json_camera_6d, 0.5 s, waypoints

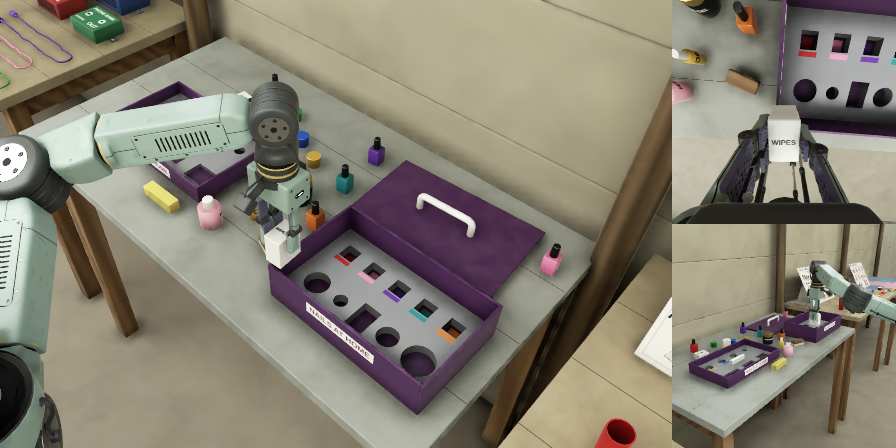R -89 20 1050, -2 70 72, 77 47 -43, 33. Base. Camera 914, 1 -70 -71
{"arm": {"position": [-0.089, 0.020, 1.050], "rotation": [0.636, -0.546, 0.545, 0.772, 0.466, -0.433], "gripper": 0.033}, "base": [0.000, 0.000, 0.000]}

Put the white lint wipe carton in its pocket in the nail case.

{"arm": {"position": [0.010, 0.075, 1.029], "rotation": [0.677, -0.521, 0.520, 0.736, 0.494, -0.463], "gripper": 0.027}, "base": [0.000, 0.000, 0.000]}
